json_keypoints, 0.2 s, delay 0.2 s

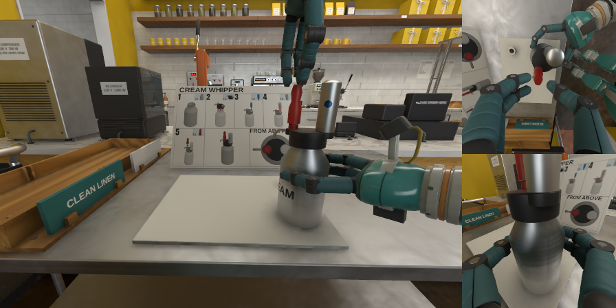R 522 47 103, 46 87 -15, 88 -47 0, 72, tips 0 -47 145, 12 41 146, -12 42 146. L 523 75 259, 0 0 -100, -92 -39 0, 24, tips 0 21 145, 12 -21 147, -12 -20 147. Base. Head 25 17. Camera 192 40 224, 87 40 -29, 42 -91 0
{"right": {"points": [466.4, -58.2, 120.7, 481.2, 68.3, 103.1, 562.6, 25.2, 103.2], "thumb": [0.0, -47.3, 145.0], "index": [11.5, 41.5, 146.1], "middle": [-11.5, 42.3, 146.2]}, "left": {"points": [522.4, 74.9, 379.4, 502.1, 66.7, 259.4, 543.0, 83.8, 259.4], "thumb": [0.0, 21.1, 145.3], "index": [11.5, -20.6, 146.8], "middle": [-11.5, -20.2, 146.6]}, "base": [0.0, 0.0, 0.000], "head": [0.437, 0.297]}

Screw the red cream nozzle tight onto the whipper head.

{"right": {"points": [466.2, -58.1, 120.6, 487.5, 64.9, 103.2, 555.9, 28.7, 103.1], "thumb": [0.0, -5.5, 134.3], "index": [11.5, 8.7, 138.7], "middle": [-11.5, 10.3, 139.4]}, "left": {"points": [523.4, 73.9, 378.2, 516.5, 52.9, 258.2, 530.1, 95.2, 258.3], "thumb": [0.0, 21.2, 145.2], "index": [11.5, -20.4, 147.0], "middle": [-11.5, -20.4, 146.5]}, "base": [-0.2, 0.0, 0.000], "head": [0.435, 0.297]}
